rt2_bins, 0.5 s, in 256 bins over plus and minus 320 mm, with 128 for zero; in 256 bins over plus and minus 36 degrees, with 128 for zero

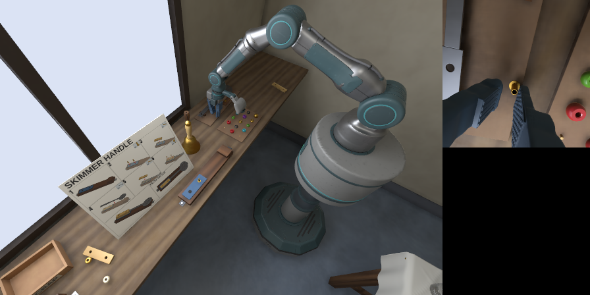R 654 103 31, -1 0 -100, -100 -10 1, 18. Base. Camera 121 755 863, 35 -47 -81, -76 -65 5

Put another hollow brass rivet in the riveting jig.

0 128 128 125 128 127 128 254 128 128 128
